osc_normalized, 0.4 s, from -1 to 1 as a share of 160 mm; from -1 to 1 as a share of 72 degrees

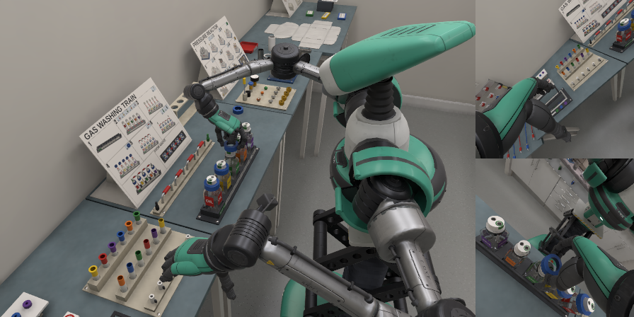R 453 -181 164, 0 0 -100, -100 0 0, 42, tips 16 20 124, 24 77 125, 6 76 125, -10 43 56, -22 42 51. L 378 433 299, -1 0 -100, -94 34 1, 96, tips 15 12 123, 21 -106 124, 4 -106 125, -13 -107 122, -28 -104 102. Base. Camera 231 828 908, 15 -77 -62, -98 -18 -2

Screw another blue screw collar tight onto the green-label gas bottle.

[0.024, 0.004, -0.051, 0.007, 0.007, 0.000, 0.44, 0.000, 0.000, 0.000, 0.000, 0.000, 0.000, 0.000, 0.000, 0.000, 0.000, 0.000, 0.000, 0.000, 0.000, 0.000, 0.000, 0.000, 0.000, 0.000, 0.000, 0.000, -1.00, 0.000, 0.000, 0.000, 0.000, 0.000, 0.000, 0.000, 0.000, 0.000, 0.000, 0.000, 0.000, 0.000, 0.000, 0.000, 0.000, 0.000, 0.000]
